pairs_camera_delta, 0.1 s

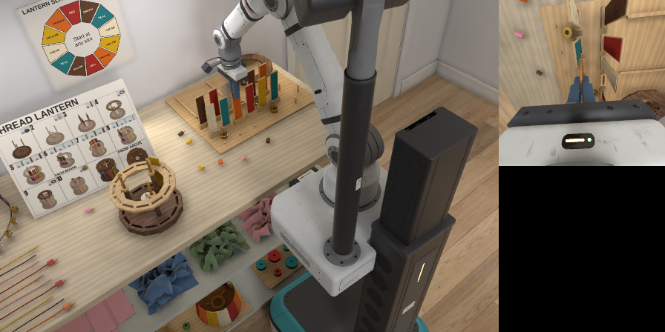R -47 -244 1565, 9 69 72, -59 -55 59, 4. Base. Camera 1092, -9 -69 -72

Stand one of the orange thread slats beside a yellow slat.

position x=-1 y=-9 z=-9 rotation rx=+0.1 ry=+0.0 rz=+0.0 grip=-4 | base forward=+0 left=+0 turn_left=+0.0
